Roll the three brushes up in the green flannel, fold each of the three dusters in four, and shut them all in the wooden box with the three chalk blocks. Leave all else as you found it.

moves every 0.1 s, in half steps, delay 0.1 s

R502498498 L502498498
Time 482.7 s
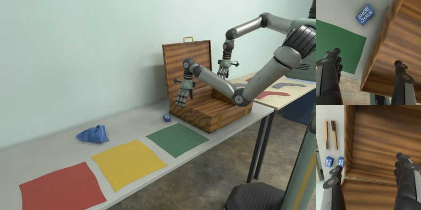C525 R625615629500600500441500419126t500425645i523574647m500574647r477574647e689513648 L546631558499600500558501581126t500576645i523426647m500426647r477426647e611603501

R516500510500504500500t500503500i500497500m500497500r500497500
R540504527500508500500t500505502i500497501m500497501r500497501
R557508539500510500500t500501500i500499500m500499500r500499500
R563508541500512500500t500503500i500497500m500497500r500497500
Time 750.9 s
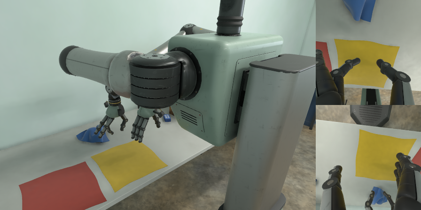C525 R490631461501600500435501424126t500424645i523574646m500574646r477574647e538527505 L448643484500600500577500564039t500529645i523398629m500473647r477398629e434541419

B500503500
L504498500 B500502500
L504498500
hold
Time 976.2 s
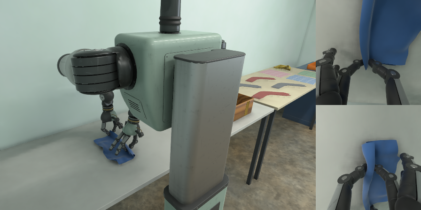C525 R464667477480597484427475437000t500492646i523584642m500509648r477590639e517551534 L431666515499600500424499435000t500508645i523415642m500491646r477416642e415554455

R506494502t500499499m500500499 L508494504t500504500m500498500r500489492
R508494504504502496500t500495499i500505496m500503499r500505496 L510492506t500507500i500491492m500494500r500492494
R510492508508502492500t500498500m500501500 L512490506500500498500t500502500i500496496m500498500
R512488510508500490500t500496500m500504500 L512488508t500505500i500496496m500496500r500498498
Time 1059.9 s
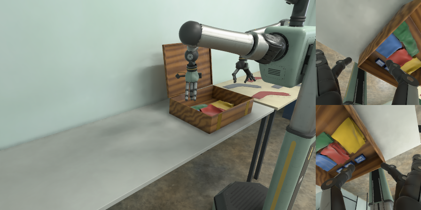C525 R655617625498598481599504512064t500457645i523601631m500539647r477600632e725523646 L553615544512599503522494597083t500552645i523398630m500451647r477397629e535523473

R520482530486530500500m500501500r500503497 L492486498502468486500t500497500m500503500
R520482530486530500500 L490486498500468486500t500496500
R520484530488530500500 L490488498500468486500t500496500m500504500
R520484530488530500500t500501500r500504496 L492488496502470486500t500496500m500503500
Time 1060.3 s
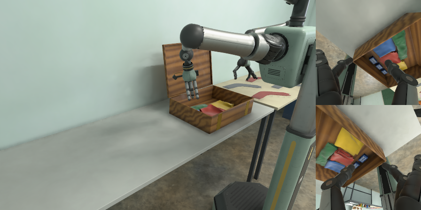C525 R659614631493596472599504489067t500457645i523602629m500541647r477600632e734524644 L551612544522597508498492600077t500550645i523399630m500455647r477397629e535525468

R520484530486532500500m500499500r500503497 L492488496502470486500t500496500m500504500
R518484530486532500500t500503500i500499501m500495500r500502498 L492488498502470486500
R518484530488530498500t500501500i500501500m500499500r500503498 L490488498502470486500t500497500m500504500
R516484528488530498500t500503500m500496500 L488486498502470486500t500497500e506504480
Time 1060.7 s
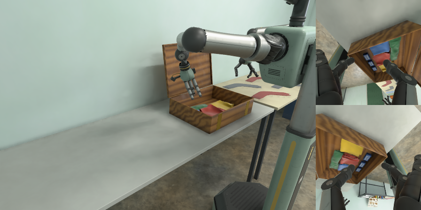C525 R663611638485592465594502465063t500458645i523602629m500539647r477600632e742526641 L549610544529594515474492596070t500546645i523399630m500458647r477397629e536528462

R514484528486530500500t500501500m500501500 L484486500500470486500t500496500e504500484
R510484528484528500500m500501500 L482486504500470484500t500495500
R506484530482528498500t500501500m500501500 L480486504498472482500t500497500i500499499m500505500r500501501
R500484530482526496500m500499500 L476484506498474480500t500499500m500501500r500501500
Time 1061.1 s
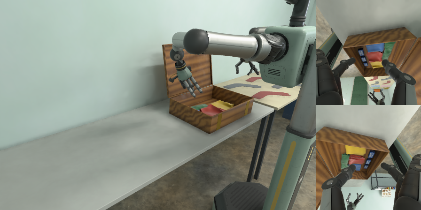C525 R666607645476588458582495443062t500459645i523601630m500539647r477602629e747528640 L545606545537590523450498587063t500542645i523399631m500461647r477397629e538529457

R498484528480526496500t500502500 L472484508498474480500t500497500m500501500
R496484528480526498500t500503500i500501499m500496500r500499501 L472484508498472480500t500496500m500505500
R496484526482528498500t500506499i500499501m500490499r500495504 L474484508498474480500t500499500i500498498m500501500
R498484526482528498500t500501500i500501499m500499500r500501500 L474484506498474480500t500499500m500502500
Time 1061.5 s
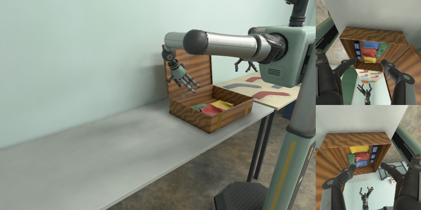C525 R664604651470582452571485431058t500461645i523601631m500537647r477602629e745528640 L539603547544585529436507576057t500539645i523399631m500464647r477402633e537529458

R498484526480526498500t500501500i500502498m500501500r500501499 L474484508498474480500t500498500m500499500
R498484528480526498500 L474484508498472480500i500497497
R496484528480526498500t500501500m500501500e484490504 L474484508498472480500i500498498m500500499r500495496
R496484526480526496500i500503497 L474484506498474480500i500497497m500501500
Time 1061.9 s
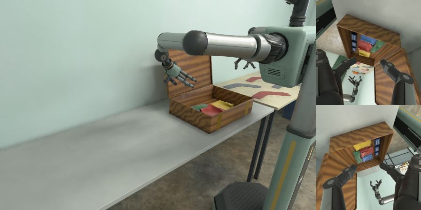C525 R663600658459574446553471420055t500462645i523600631m500535646r477602629e743528641 L533600550551577538423521560056t500538645i523400631m500465647r477402633e537531459

R496482526482528496500i500502498m500499500 L474484506498474480500t500498500i500497498
R496484526482528498500t500503500m500495500r500499501 L474484510498472480500t500497500i500498498m500504500e498500506
R496484526480526498500t500502500m500499500r500501500 L476482512498474480500t500494499i500501500m500509499r500501501e496498506
R490482526478524498500t500503500m500496500r500500501 L476482516498476478500t500499500i500499499m500501500r500499499e496498518
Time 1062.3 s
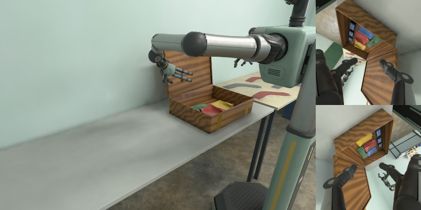C525 R662596664450567445536458416051t500464645i523600632m500533647r477602629e742529642 L527596552554570547417534543050t500536645i523399631m500468646r477399630e537531459

R486484528476524498500t500501500m500501500r500500499e474498510 L474484520498478474500t500499500
R482484528476522498500i500504496m500501500 L474484524496480472500r500498498
R480482528476522498500i500503497m500499500r500501499 L476484526496480474500t500499500i500499499m500499500
R478482526474522498500t500501500i500504496m500499500 L478482526496480474500
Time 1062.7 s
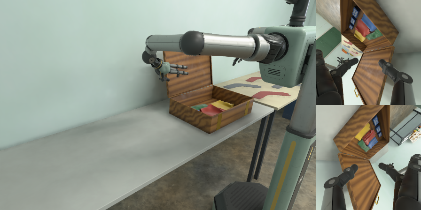C525 R658593670441558443521443421050t500465645i523600632m500533647r477602629e736529644 L521592558559560554420552529050t500535645i523398629m500467646r477399631e535531465

R480482524474522498500t500502500i500503497 L478480524498480474500m500501500
R480482524474520498500t500503499i500502498m500496499r500499501 L478482524498480474500t500497500i500501501m500505500r500498498
R478482526474520498500t500501500i500503497m500499500r500500501e468506508 L478482526496478474500t500499500i500499500m500501500
R478482526476522496500t500502500i500503497m500497500e474512506 L478482526496480474500t500497500i500500501m500503500
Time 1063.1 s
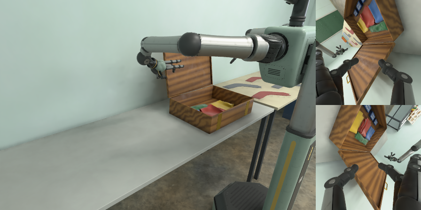C525 R653589677433547443508428431046t500467645i523599632m500530646r477603629e729530646 L516588564561550562428568515045t500533645i523397629m500470646r477400631e534534470

R480482526474522498500t500505499i500501499m500492499r500496504e474518506 L478482526498480472500t500494499i500504504m500507499r500501500
R478482526474522498500t500501500i500504497m500499500r500499500e476518506 L478482526498480472500t500499500i500501500m500501500r500496497
R476482526474520498500t500504499i500503497m500495499r500500499e480518504 L480484528496480474500t500499500i500499499r500497497
R476482526474520498500t500500501i500504496m500503501r500503497e474520506 L480482530496480472500
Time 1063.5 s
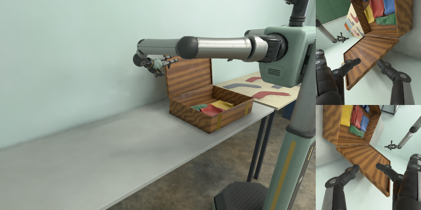C525 R648585682426539445497417444040t500469644i523599632m500527646r477600632e726533647 L511585570561541568441580505039t500530645i523400631m500473646r477401633e533537473

R476482524474520498500t500501501m500501501e464522507 L480484530496482470500t500499500m500499500r500496496
R470482526472518498500m500502501r500502498 L478484532496486470500
R468482526470516500500t500501500m500499500r500504497 L478484534496488470500m500501500r500496497
R468484526472516500500m500499500r500503498 L479484536496488470500t500498500i500501501m500504500r500497497
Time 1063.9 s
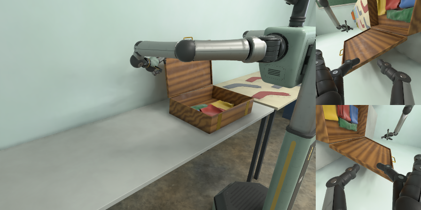C525 R642582688419529449490407464040t500470645i523602629m500528647r477598633e720537648 L506581577560530574460592495041t500530645i523397629m500472646r477401632e532541480

R468484526472516500500t500502500r500504496 L481484536496488470500t500495499i500505504m500509498r500500499
R468480526470516500500t500504499i500499501m500495499r500502498 L483482536496488468500t500500501i500500499m500500501r500498498
R468482526470516500500t500501500i500501500m500498500r500502498 L483482536496488468500t500496499i500501500m500504499r500499500
R466482526470516500500t500502500m500497500 L481482536494488470500t500500501i500497498m500498501r500498498
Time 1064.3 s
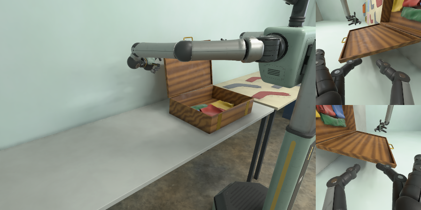C525 R633578696413517454486401490035t500472645i523602629m500525646r477601630e706541649 L501578586559517579487598488035t500528645i523400630m500476646r477398629e533544495

R466484524470514500500t500505499i500497503m500493498r500498502 L481482536494488470500t500499500
R468482524472514500500t500501500i500499500m500499500r500501499e458520493 L483482536496488470500t500498500i500499500m500503500
R470482522474516498500t500501500m500501500e472512496 L484486534496488472500t500499500m500499500r500496496
R484488512482510500500i500502498e482512494 L492490520498492482500r500496496
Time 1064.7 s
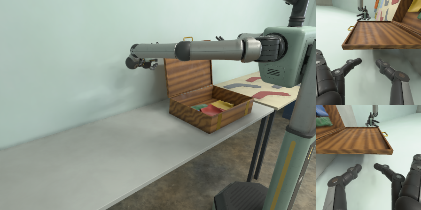C525 R626574703408508461486402513030t500474644i523601630m500522646r477602630e698545648 L496574595555508583510598484032t500526645i523397629m500477646r477401633e535546507

R498496500 Lm500498500r500496496
Ri500501500 Lr500496496
R502494494502502500500 Lr500496496
Lr500496496
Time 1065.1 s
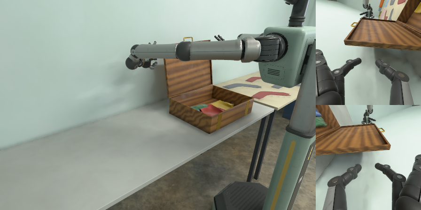C525 R625574703408507462486402516032t500474645i523603628m500524646r477603629e697545647 L495574596554507584513598484033t500526645i523398629m500475646r477401633e535546509

hold
hold
hold
R502498492 L506496496r500496496
L506496494
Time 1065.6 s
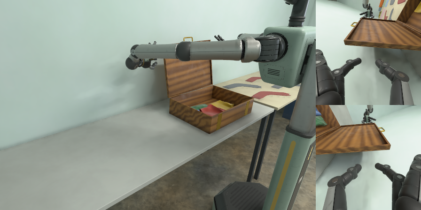C525 R625574703408507463486402516032t500474645i523603629m500524646r477603629e698545648 L495574596554507584513598484033t500526645i523398629m500475646r477402633e535546509

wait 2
Lr500496496
L506498498
R494496486 L514496506
R478496472 L530494518
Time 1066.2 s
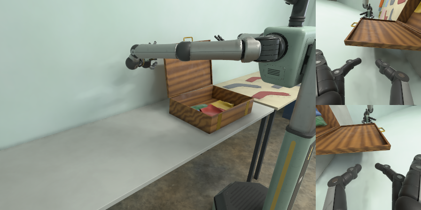C525 R625574703407507463486402516032t500474645i523603629m500524646r477603629e697545648 L496574596554507584513598484033t500526645i523398629m500475646r477402633e535546508

R465496462 L542494527500500498500r500496496
R465498462 L544494527
R470498466 L540496525
R474498470 L536494521
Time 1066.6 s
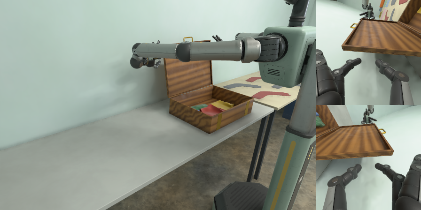C525 R619573697407507463487402516032t500474645i523602629m500524646r477603629e694545647 L502573601554506584514598484033t500526645i523398629m500475646r477402633e535547509

R480498474 L532496518r500496496e504516504
R486498478 L524496512e500516496
R492498484 L518496504e500512498
hold
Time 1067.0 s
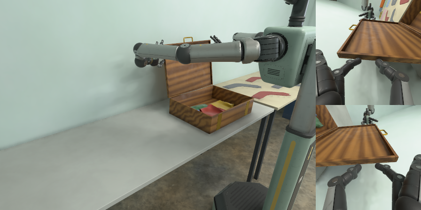C525 R613574693407507463486402516032t500474645i523602629m500524646r477603629e689545646 L508573606554506584514598484033t500526645i523398629m500475646r477403634e536550510

Lr500496496
hold
hold
hold
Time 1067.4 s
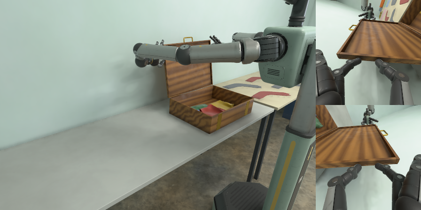C525 R612574692408507462486402516032t500474645i523602629m500524646r477603629e688545646 L508573606554507584513598484033t500526645i523398629m500475646r477403634e536551510

Lr500496497
hold
R506496496
Lr500496496
hold
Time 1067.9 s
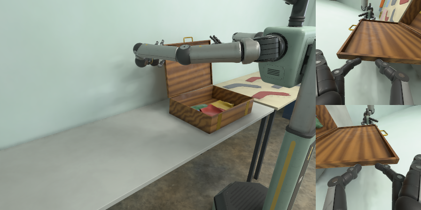C525 R613573692408507462486402516032t500474645i523602629m500524646r477603629e689544646 L508573606554507584513598484033t500526645i523398629m500475646r477400632e536551510

Lt500501501r500496497
hold
R500500494498500502500 L512496502
R496500490 L516498506r500499499
R496498490500500500500 L520498508
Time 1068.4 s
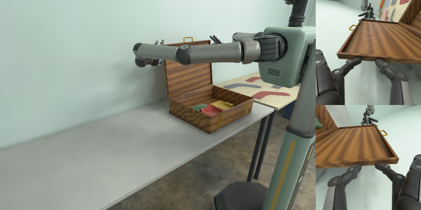C525 R612574692408506462487402517032t500475644i523602629m500524646r477603629e688545646 L508573606554507584513598484033t500526645i523398629m500475646r477397629e536551510

R494496490t500499501 L520496510
hold
R496496488m500501501 Lt500503501
Rt500498501
